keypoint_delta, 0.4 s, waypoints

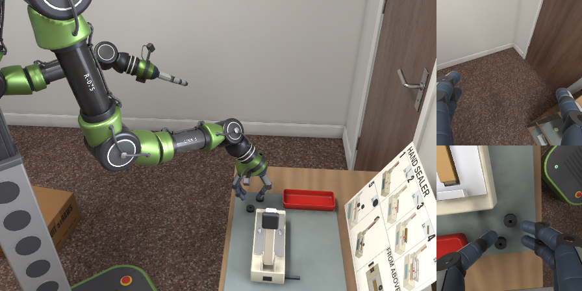R 70 928 991, 0 100 1, -99 0 16, 31, tips 0 -25 146, 12 24 147, -12 23 147. L -198 709 1350, 52 57 63, 77 0 -63, 126, tips 0 75 145, 12 -74 147, -12 -74 147. Base. Camera 1010, -2 60 80, 100 3 0

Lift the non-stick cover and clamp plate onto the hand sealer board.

R500475501495500499504500498t500500500i500500500m500500500 L500500500500500500500500500i500500500 B500500500
